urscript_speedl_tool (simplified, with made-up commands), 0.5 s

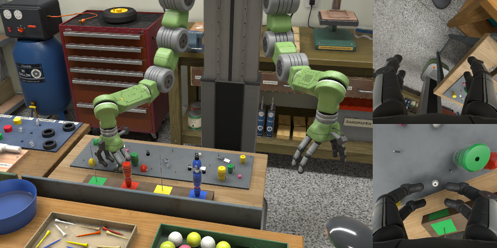R -291 858 1184, 0 100 0, 81 0 -59, 37, tips 18 -27 131, 18 26 131, -18 26 131, -18 -26 131. L 392 709 986, 1 100 0, -95 1 -31, 126, tips 18 74 147, 18 -74 147, -18 -74 147, -18 74 147. Base. Camera 871, -1 50 87, 100 2 0

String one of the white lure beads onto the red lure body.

right: speedl(in_tool([0.001, 0.004, 0.027, 0.00, 0.00, 0.00]), a=5)
right: rq_move(212)
right: set_thumb([0.000, 0.014, 0.000])
right: set_index([0.000, -0.019, 0.000])
right: set_middle([0.000, -0.019, 0.000])
right: set_ring([0.000, 0.019, 0.000])
left: speedl(in_tool([0.000, 0.000, 0.000, 0.00, 0.00, 0.00]), a=5)
left: rq_move(0)
left: set_thumb([0.000, 0.000, 0.000])
left: set_index([0.000, 0.000, 0.000])
left: set_middle([0.000, 0.000, 0.000])
left: set_ring([0.000, 0.000, 0.000])
set_base([0.000, 0.000, 0.000])
